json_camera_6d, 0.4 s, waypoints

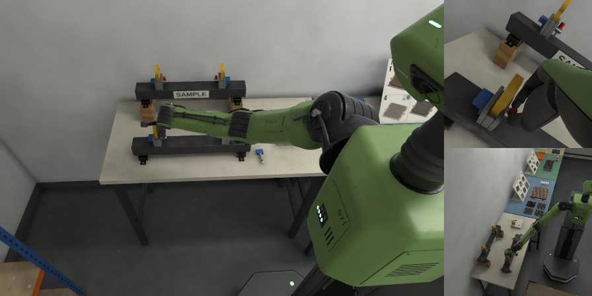R -238 -62 1194, -12 63 77, -17 -77 61, 4, tips 16 33 124, 17 58 126, 7 45 63, -10 43 56. Base. Camera 1006, 2 -64 -77
{"arm": {"position": [-0.238, -0.062, 1.194], "rotation": [-0.978, 0.053, -0.201, -0.167, -0.774, 0.610], "gripper": 0.004, "thumb": [0.016, 0.033, 0.124], "index": [0.017, 0.058, 0.126], "middle": [0.007, 0.045, 0.063], "ring": [-0.010, 0.043, 0.056]}, "base": [0.000, 0.000, 0.000]}

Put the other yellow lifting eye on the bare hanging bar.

{"arm": {"position": [-0.238, -0.063, 1.194], "rotation": [-0.978, 0.053, -0.200, -0.167, -0.775, 0.610], "gripper": 0.012, "thumb": [0.016, 0.028, 0.124], "index": [0.016, 0.066, 0.126], "middle": [0.007, 0.044, 0.069], "ring": [-0.010, 0.042, 0.061]}, "base": [0.000, 0.000, 0.000]}
